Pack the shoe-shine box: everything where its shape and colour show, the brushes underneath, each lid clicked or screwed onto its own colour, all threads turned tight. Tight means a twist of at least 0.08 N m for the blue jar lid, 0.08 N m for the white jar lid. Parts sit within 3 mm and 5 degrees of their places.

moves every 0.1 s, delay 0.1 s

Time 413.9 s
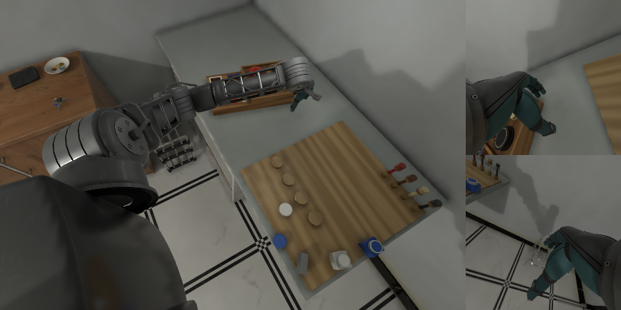C564 R586645141499600500595501530096t515488623i521606624m504606625r487607622e483598092 L565656381498600499437498422071t515496624i524410625m506410625r490460566e461620348 E572564

L518500449500505500500
L518500449500505500500
L519500449500505500500
L519499449499505500500e520508487
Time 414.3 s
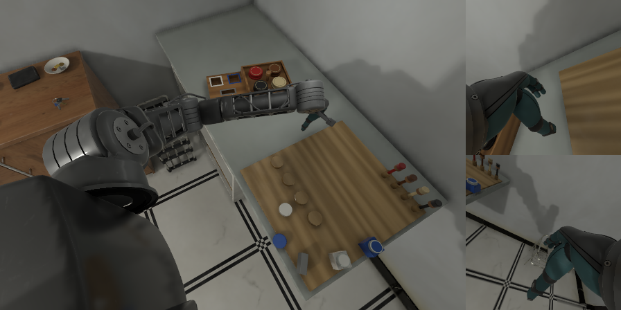C564 R586645141499600500595501530096t515488623i521606624m504606625r487607622e483598092 L573657359499600500431499427071t515496624i524410625m506410625r490460566e467625343 E572564

L519500450499505500500e520507486
L518500450500505500500e521507484
L518500449500505500500
L519500449500505499500
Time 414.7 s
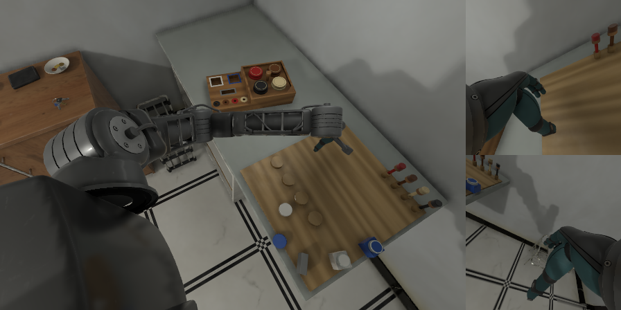C564 R586645141499600500595501530096t515488623i521606624m504606625r487607622e483598092 L581656337499600500426499432071t515496624i524410625m506410625r490460566e476629336 E572564

L519500449500505499500
L518500449500505500500
L518500450500505500500
L519500450500505500500
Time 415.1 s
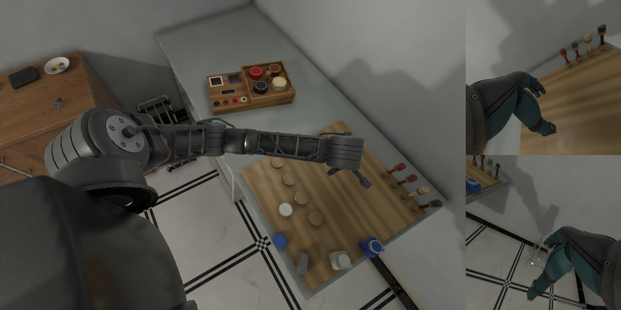C564 R586645141499600500595501530096t515488623i521606624m504606625r487607622e483598092 L589656315499600500422500438071t515496624i524410625m506410625r490460566e486632327 E572564

L519500449500505500500e524499477
L518500449500505500500
L518500450500505499500
L518500449499505499500
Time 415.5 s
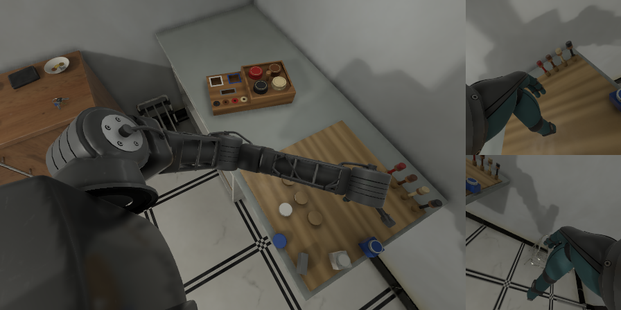C564 R586645141499600500595501530096t515488623i521606624m504606625r487607622e483598092 L597656294499600500417499444071t515496624i524410625m506410625r490460566e496631316 E572564

L518500449499505500500
L519499450500505500500
L518504452500505499500
L516512456500504499500e516491475
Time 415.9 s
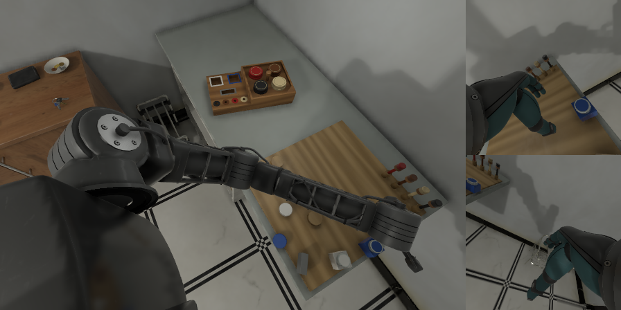C564 R586645141499600500595501530096t515488623i521606624m504606625r487607622e483598092 L605656272499600500413500450071t515496624i524410625m506410625r490460566e506629303 E572564

L511518467500503500500e514490487
L506521483e507493497
L502517496
L500509500
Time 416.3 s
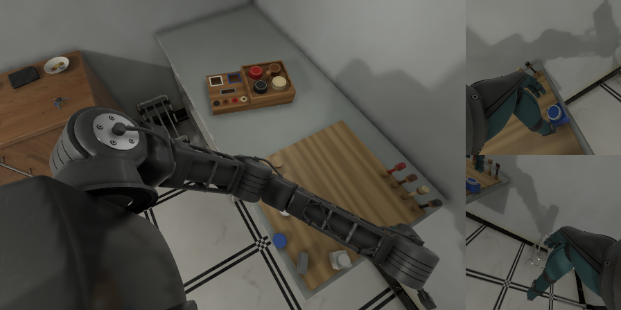C564 R586645141499600500595501530096t515488623i521606624m504606625r487607622e483598092 L610664258500600500411500454071t515496624i524410625m506410625r490460566e511625296 E572564

hold
hold
hold
L500508500t500494500i500505500m500505500
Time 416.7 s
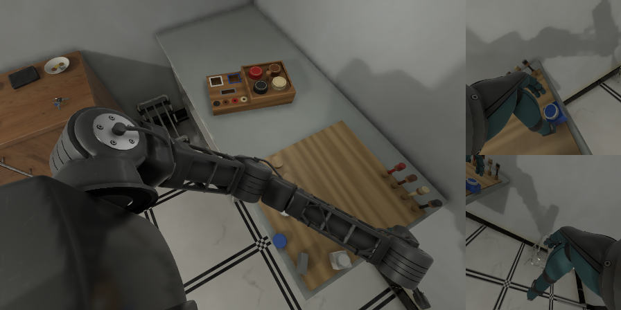C564 R586645141499600500595501530096t515488623i521606624m504606625r487607622e483598092 L610665258500600500411500454071t515496624i524410625m506410625r490460566e511626296 E572564

L500516499499500500500
L500520499m500505500
L500518500m500501500e500500502
L500515500t500490500i499505500m500505499r500499499e503497505
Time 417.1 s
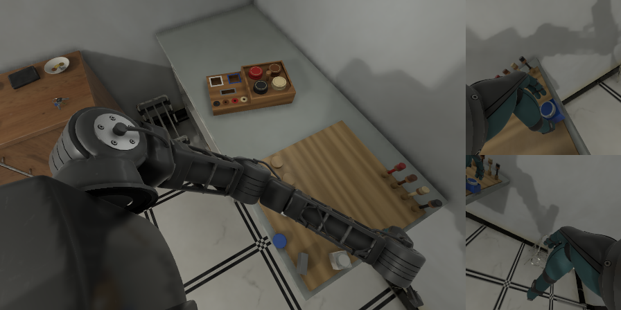C564 R586645141499600500595501530096t515488623i521606624m504606625r487607622e483598092 L610671258500600499411499454061t515491624i524415625m506415626r490460566e510627295 E572564

L501511501t500495500i499502500m500502500r500499500e503497504
L500507501t501488499i499506500m500507499r500499498e501499502
Lt500505500i500499500m500499500r500500501
L500500500
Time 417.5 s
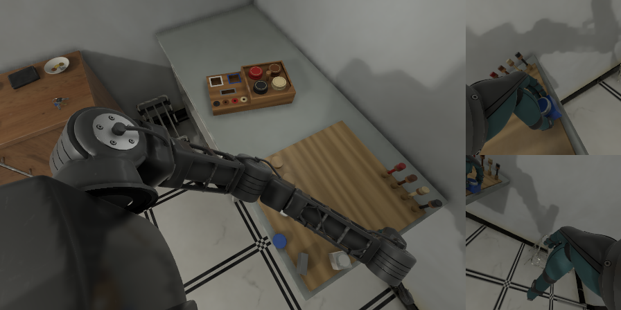C564 R586645141499600500595501530096t515488623i521606624m504606625r487607622e483598092 L610676258500600499411500454047t515482624i523419626m506420625r490459565e511626296 E572564

hold
Lt500496500i500505500m500504500
Lt500495500i500505500
Lt500495500i500505500
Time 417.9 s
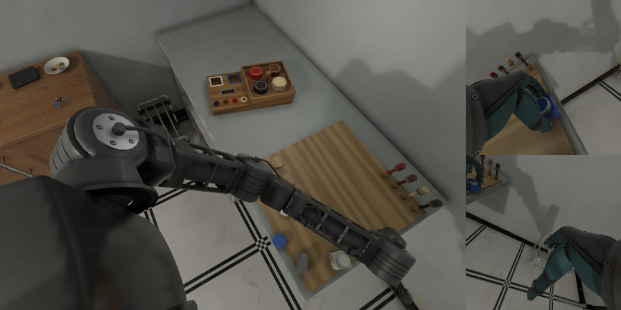C564 R586645141499600500595501530096t515488623i521606624m504606625r487607622e483598092 L610676258500600499411500454055t515488624i523418626m506418625r490459566e511626296 E572564

Lt500496500i500505500m500504500
Lt500496500i500505500m500504500
Li500505500m500504500
Lt500501500i501500500m500504500
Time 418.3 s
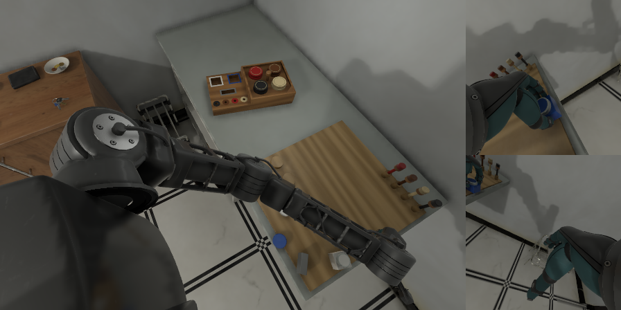C564 R586645141499600500595501530096t515488623i521606624m504606625r487607622e483598092 L610676258500600499411500454043t515482624i523425626m506424625r490459566e511626296 E572564

Lt500496500i500503500m500501500
Lt501487498i499506499m500504499r500500498
Lt501479496i499510498m500507498r500500497
L500498500500499500500t502479495m500508497
L500487501t502479495i499512497m500510497r500500497
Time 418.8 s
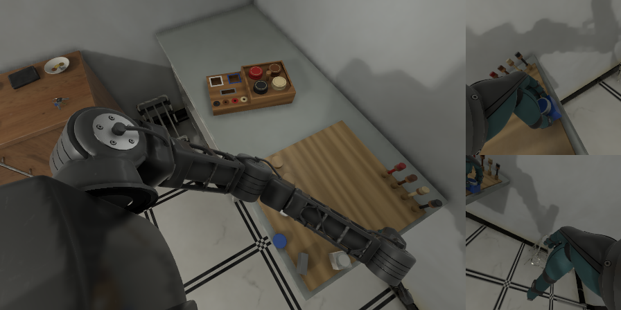C564 R586645141499600500595501530096t515488623i521606624m504606625r487607622e483598092 L610676258500600499411500454040t515481624i524426626m506425625r490459564e511626296 E572564

L500472503500499500500r500500497
L498461512500497500500
L496457522500494500500i499512498r500500497
L493462534500491500500e500494522
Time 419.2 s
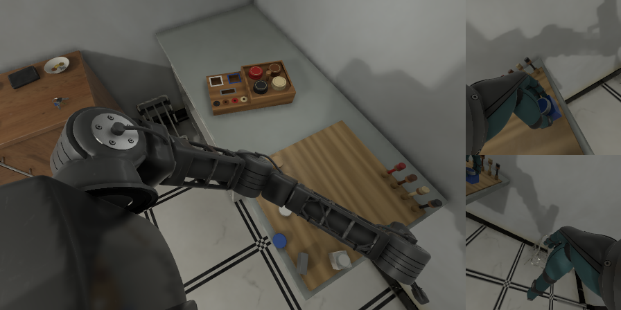C564 R586645141499600500595501530096t515488623i521606624m504606625r487607622e483598092 L609663261500600499413500451040t515481624i524426625m506426625r490459561e512625299 E572564

L491470543500489500500
L490480550500487501500r500499497
L490488552500485501500
L489495553501485500500
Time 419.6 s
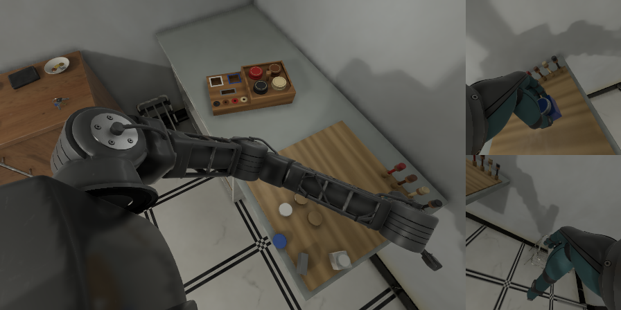C564 R586645141499600500595501530096t515488623i521606624m504606625r487607622e483598092 L605651283500600499425499434040t515481624i524426626m506426625r490458557e509624311 E572564

L489498554501485500500r500499499e487500523
L487501554500486501500e487499524
L486500554500486500500
L484500553500486500500
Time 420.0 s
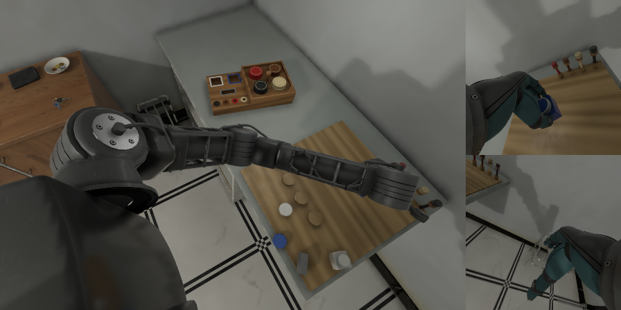C564 R586645141499600500595501530096t515488623i521606624m504606625r487607622e483598092 L601651303500600499438499421040t515481624i524426626m506426625r490458556e504624318 E572564

L483500552500487500500
L482501551501487501500
L480500551501487500500
L479500551500488500500e481497522
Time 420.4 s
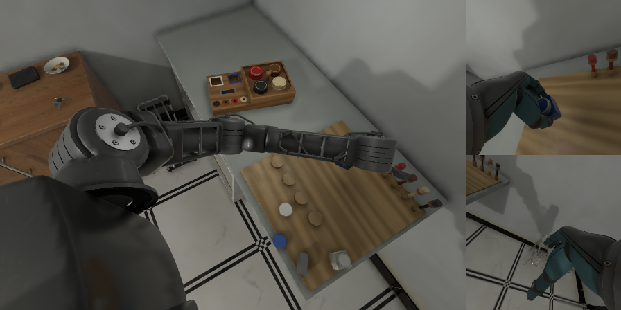C564 R586645141499600500595501530096t515488623i521606624m504606625r487607622e483598092 L593651325500600500455500410040t515481624i524426626m506426625r490458556e497624327 E572564

L477500551500489500500
L476500550500489500500
L475500548500489500500
L474500548501489501500
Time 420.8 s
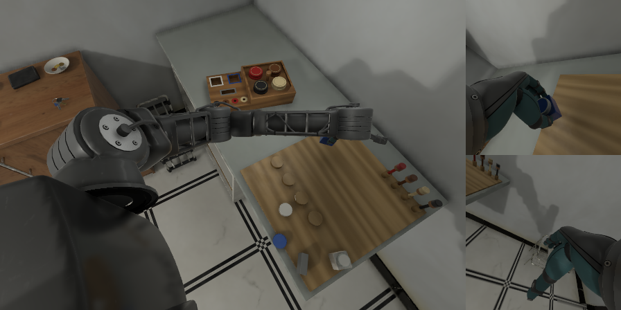C564 R586645141499600500595501530096t515488623i521606624m504606625r487607622e483598092 L582651349501600499473499404040t515481624i524426626m506426625r490458556e486623337 E572564

L473500548501490501500
L471500547500490500500e476493518
L469500546500491500500
L468500545500492500500
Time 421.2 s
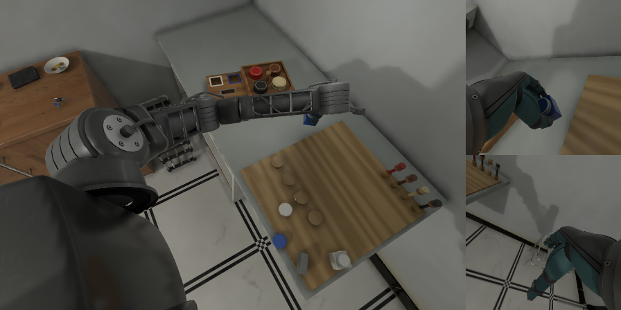C564 R586645141499600500595501530096t515488623i521606624m504606625r487607622e483598092 L571651367500600500486500401040t515481624i524426626m506426625r490458556e479622342 E572564

L467500544500492500500
L466500543501492500500
L465500543501492500500
L463500542500493500500e472488513
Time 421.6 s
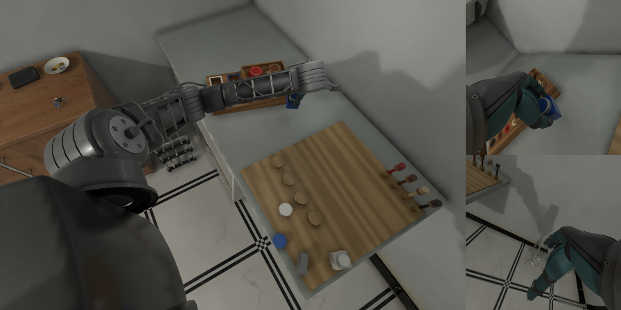C564 R586645141499600500595501530096t515488623i521606624m504606625r487607622e483598092 L557651386501600500498500400040t515481624i524426626m506426625r490458556e467619348 E572564

L463500541500494500500
L461499540500494500500
L461500538500495500500
L460500537500495500500
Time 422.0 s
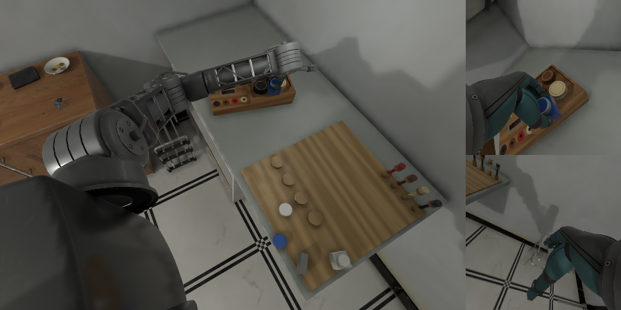C564 R586645141499600500595501530096t515488623i521606624m504606625r487607622e483598092 L540651403501600500507500400040t515481624i524426626m506426625r490458556e455614353 E572564

L458500536500495501500
L457500536501496501500e471484506
L457500535501497500500
L457502535500496500500
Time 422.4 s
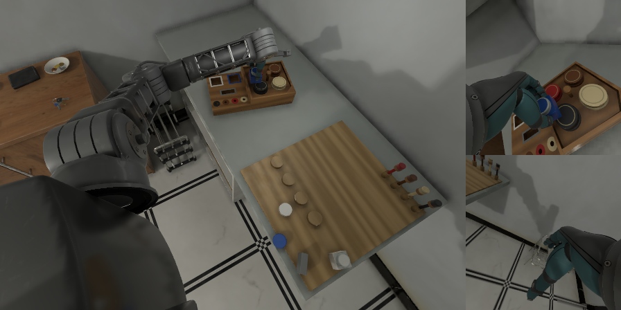C564 R586645141499600500595501530096t515488623i521606624m504606625r487607622e483598092 L522651419500600500513500401040t515481624i524426626m506426625r490458556e443609356 E572564

L459507533500496500500
L464517529500497500500
L471526523500498500500
L483529513
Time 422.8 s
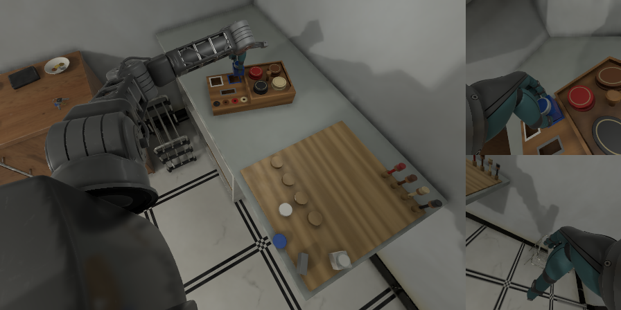C564 R586645141499600500595501530096t515488623i521606624m504606625r487607622e483598092 L506656432501600500518499402040t515481624i524426626m506426625r490458556e435606356 E572564

L494525505501499500500
L499514501
L500504500
hold
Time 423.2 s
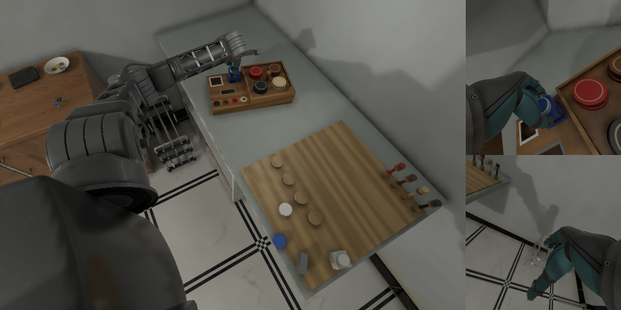C564 R586645141499600500595501530096t515488623i521606624m504606625r487607622e483598092 L503665435501600500519500402040t515481624i524426626m506426625r490458556e435609354 E572564

L500500500
hold
L501502500500499500500
L501504501500498499500
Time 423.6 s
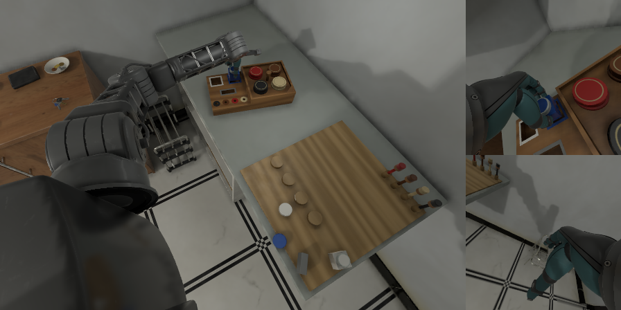C564 R586645141499600500595501530096t515488623i521606624m504606625r487607622e483598092 L503665435501600500519500402040t515481624i524426626m506426625r490458556e435609354 E572564

L501505500500498499500
L501505500500498500500
L500505500
L500505500
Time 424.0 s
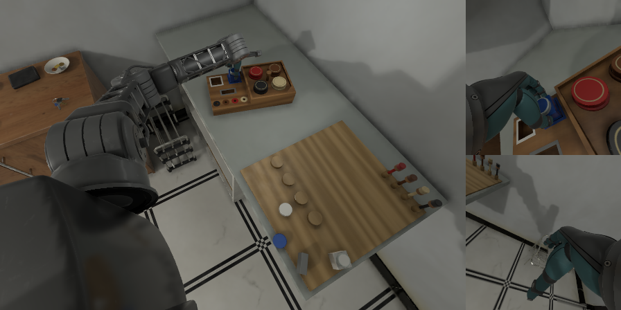C564 R586645141499600500595501530096t515488623i521606624m504606625r487607622e483598092 L503667435501600500522500402040t515481624i524426626m506426625r490458556e436610354 E572564

L500505500
L500505500
L500505500
L500505500
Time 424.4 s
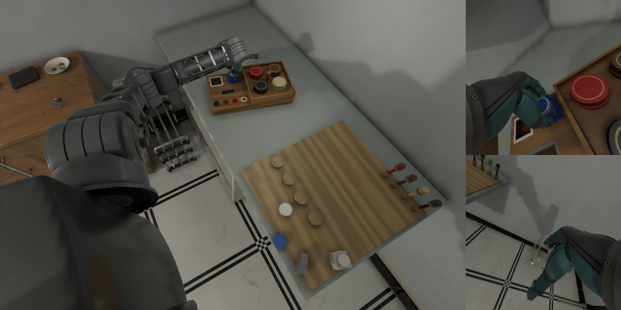C564 R586645141499600500595501530096t515488623i521606624m504606625r487607622e483598092 L503670435501600500522500402040t515481624i524426626m506426625r490458556e436611353 E572564

L500505500e500499501
L500506500
L500506501
L500505500
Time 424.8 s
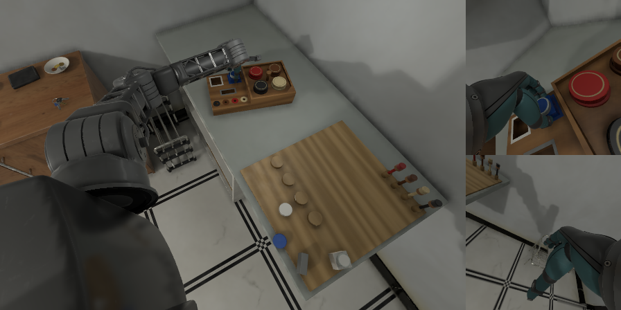C564 R586645141499600500595501530096t515488623i521606624m504606625r487607622e483598092 L503672435501600500522500402040t515481624i524426626m506426625r490458556e437611353 E572564

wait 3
Lt502484497i499509498m500507498
L500502500t501495500i500503500m500503500
Lt500501500i500499500m500499500
L500502499t500503500i500496500m500497500
Lt500504500i500495500m500494500
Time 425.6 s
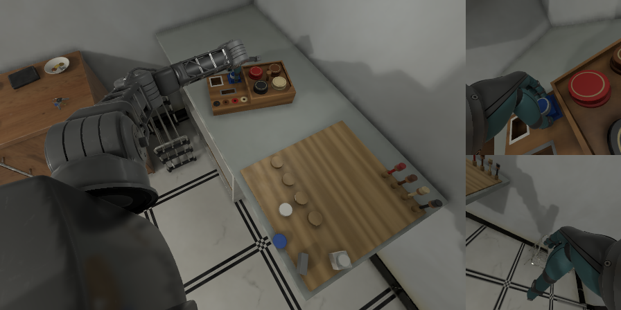C564 R586645141499600500595501530096t515488623i521606624m504606625r487607622e483598092 L503672435501600501522500402042t515482625i524426626m506426625r490458556e437611353 E572564

Lt500509500i500489500m500490500r500501504
Lm500492500r500502506
Lt500505499i500491499m500493500r500502508
Lt500501500i499496499
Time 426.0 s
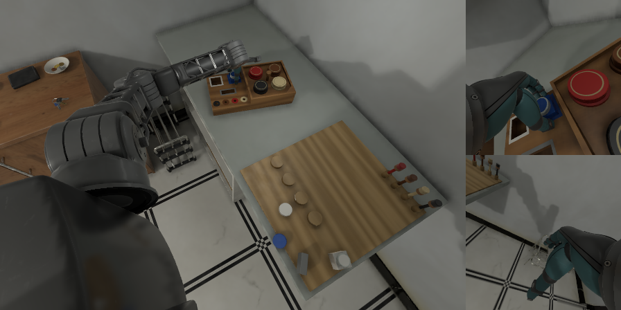C564 R586645141499600500595501530096t515488623i521606624m504606625r487607622e483598092 L503673435501600500522500402058t515490625i524417626m506417625r490459559e437612353 E572564

Lt500499500i499500500m500497501r500500504
L500498500i500503500
L500487500
L501473498500501500500m500501500
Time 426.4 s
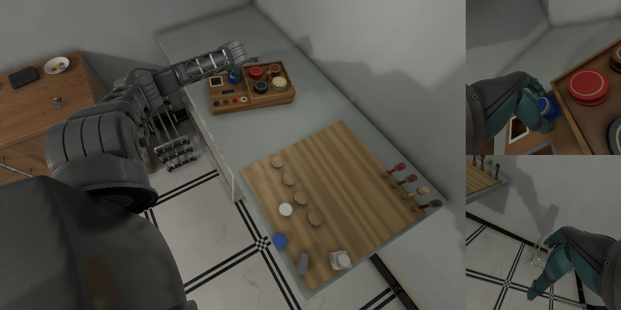C564 R586645141499600500595501530096t515488623i521606624m504606625r487607622e483598092 L503673435501600500522500402062t515491624i523414625m506414625r490460565e437611353 E572564

L506465487500504500500m500502500
L511467473500507500500m500503500
L517480459500510500500
L521492451500512500500e486500495
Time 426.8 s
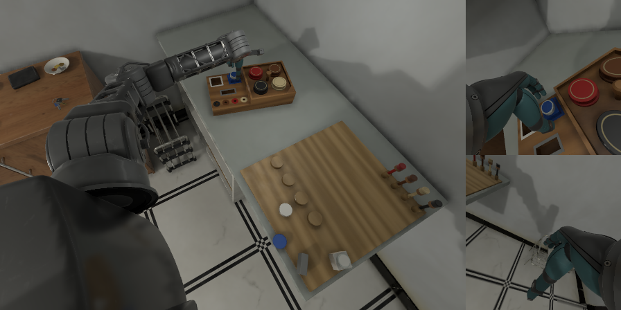C564 R586645141499600500595501530096t515488623i521606624m504606625r487607622e483598092 L506660429501600501517501401060t515490624i524416625m506415626r490460566e432608354 E572564

L522499448499513500500e489502495
L523500448499513500500e492503495
L523500448500513500500e495504496
L523500447500513500500e498503497
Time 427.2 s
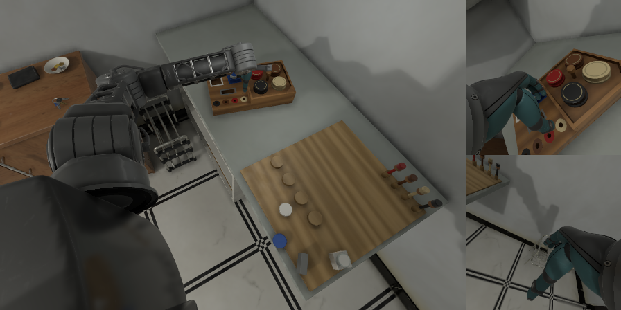C564 R586645141499600500595501530096t515488623i521606624m504606625r487607622e483598092 L515658407501600501498501400059t515490624i524416625m506416626r490460566e427608352 E572564

L522500448499513500500e501503498
L523500448499513500500e504503499
L523500448500513500500e507504500
L523500448500513500500e510506501
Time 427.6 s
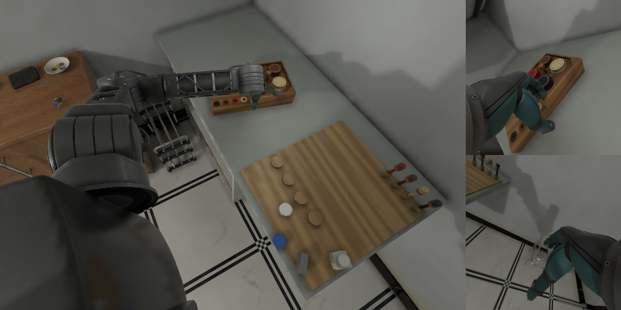C564 R586645141499600500595501530096t515488623i521606624m504606625r487607622e483598092 L525658385501600500479501402059t515490624i524416625m506416626r490460566e427610351 E572564

L522500448499513500500e513508500
L523499448499513500500
L523499448500513500500
L523500448500513500500
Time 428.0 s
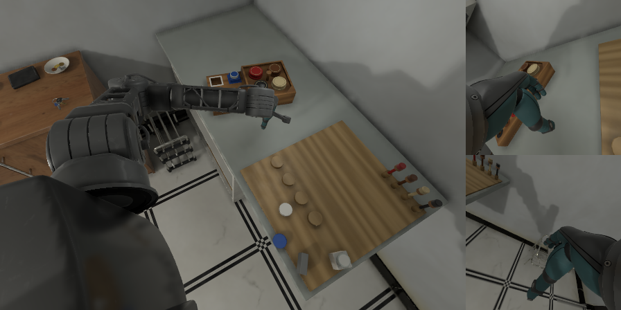C564 R586645141499600500595501530096t515488623i521606624m504606625r487607622e483598092 L534658362501600500461501408059t515490624i524416625m506416626r490460566e433613351 E572564

L522500448499513500500
L522500448499513500500
L523500448500513500500
L523500448500513500500e529518487
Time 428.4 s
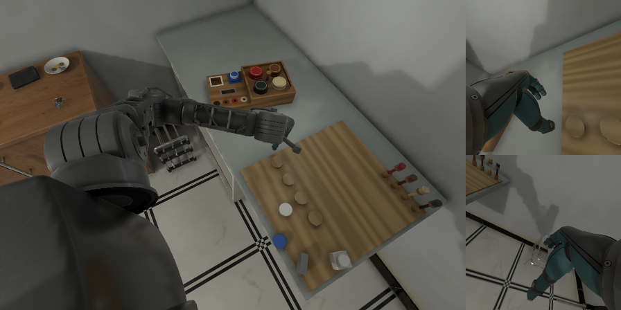C564 R586645141499600500595501530096t515488623i521606624m504606625r487607622e483598092 L545658337501600500442501419059t515490624i524416625m506416626r490460566e446624345 E572564

L523500448500513500500e530517486
L522500448500513500500e531516483
L522500447499513500500e531516481
L522500448499513500500e532514480
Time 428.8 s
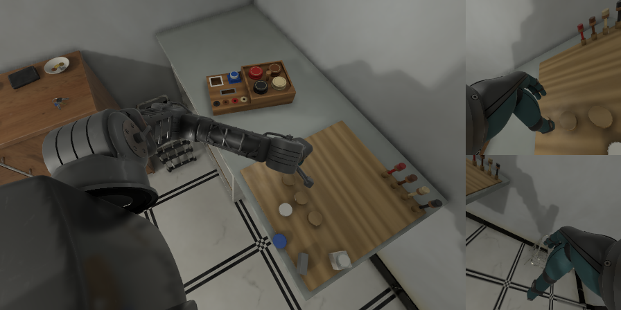C564 R586645141499600500595501530096t515488623i521606624m504606625r487607622e483598092 L553658318500600501429501430059t515490624i524416625m506416626r490460566e455629340 E572564

L523500448500513500500e532512479
L523500448500513500500
L523499448499513500500
L522500448499513500500
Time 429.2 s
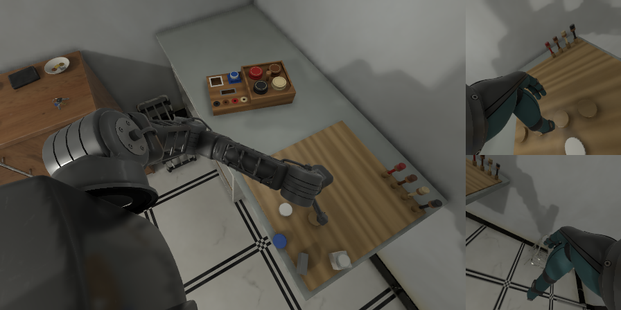C564 R586645141499600500595501530096t515488623i521606624m504606625r487607622e483598092 L563658295500600501417501445059t515490624i524416625m506416626r490460566e470635331 E572564

L522500448500513499500
L522500448500513499500e531502475
L522500448500513500500e531499475
L522500449499513500500e530498473
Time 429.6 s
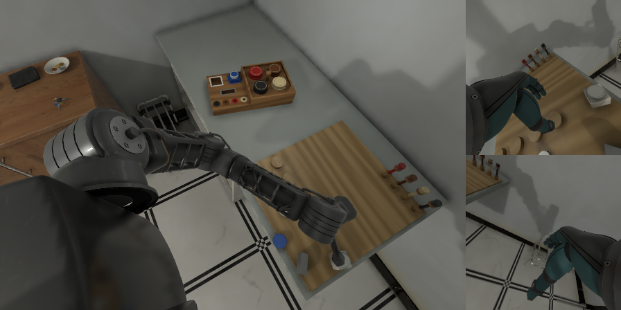C564 R586645141499600500595501530096t515488623i521606624m504606625r487607622e483598092 L573658273500600500408501462059t515490624i524416625m506416626r490460566e483637320 E572564

L521504451499512500500e526498473
L518509456500510500500e520498475
L512516471500507500500e510499484
L506520487
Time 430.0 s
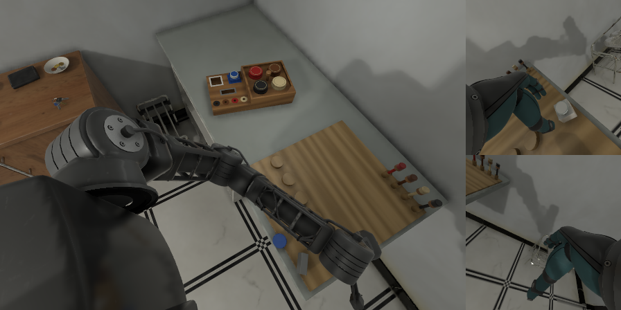C564 R586645141499600500595501530096t515488623i521606624m504606625r487607622e483598092 L582659252500600501402500478059t515490624i524416625m506416626r490460566e494636308 E572564

L501514498
L500505500
hold
L500500500
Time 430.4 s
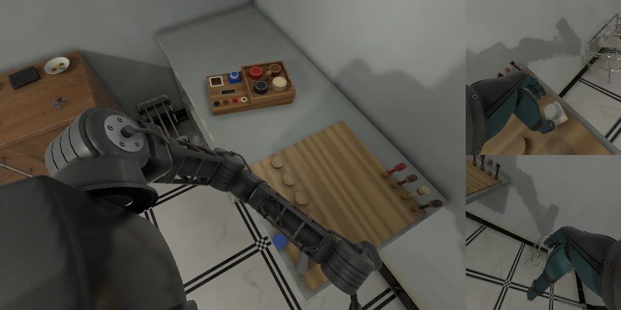C564 R586645141499600500595501530096t515488623i521606624m504606625r487607622e483598092 L583665248500600500402500481059t515490624i524416625m506416626r490460566e495636306 E572564

L499501500t500499500i500501500m500501499
L500508501499500500500
L501515500499500501500m500501500
L501519500
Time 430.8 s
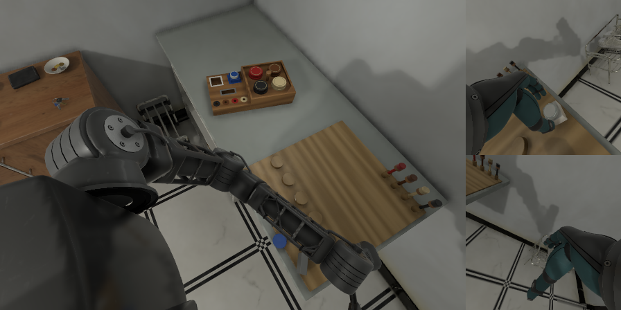C564 R586645141499600500595501530096t515488623i521606624m504606625r487607622e483598092 L583666248500600500402500481058t515490624i524417625m506417625r490460566e494637306 E572564

L500518499
L500516500
L499512500
L500507500
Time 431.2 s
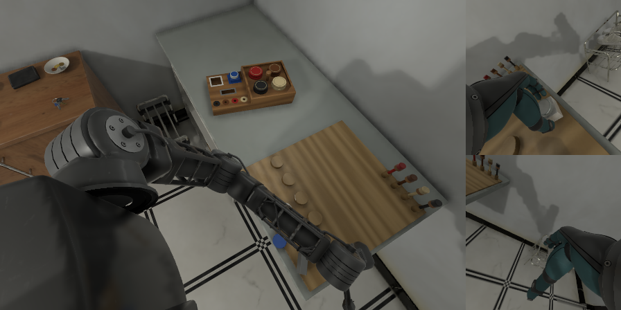C564 R586645141499600500595501530096t515488623i521606624m504606625r487607622e483598092 L583674248499600499402499481058t515490624i524417625m506418625r490460566e492638305 E572564

hold
hold
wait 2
Lt500495500i500506500m500505500
hold
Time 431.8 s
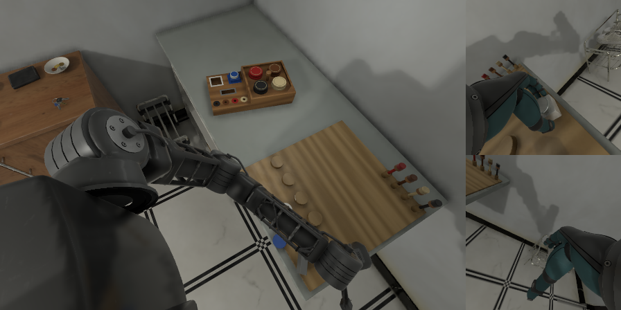C564 R586645141499600500595501530096t515488623i521606624m504606625r487607622e483598092 L583676248499600499402499481058t515490624i524417625m506418625r490460566e492638305 E572564

Lt500495500m500505500
Lt500496500i500505500m500505500
Lt500496500i500505500m500505500
Lt500496500m500505500
